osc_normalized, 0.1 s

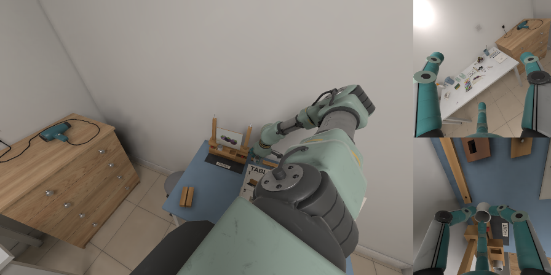R 236 -669 122, 13 -20 -97, 40 91 -13, 27, tips 0 -21 146, 20 11 146, -18 10 146. L 214 592 670, 95 9 -30, 8 -100 -4, 142, tips 0 82 147, 71 -41 147, -71 -41 147. Base. Head -48 43. Camera 78 -63 794, 49 -55 -68, -74 -67 0

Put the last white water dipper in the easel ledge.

[0.106, 0.050, 0.062, -0.022, -0.006, -0.011, 0.83, 0.000, 0.000, 0.000, 0.000, 0.000, 0.000, 0.000, 0.000, 0.000, -0.001, 0.002, -0.001, 0.000, 0.000, 0.000, -1.00, 0.000, 0.000, 0.000, 0.000, 0.000, 0.000, 0.000, 0.000, 0.000, 0.000, 0.000, 0.000, 0.000, 0.000]
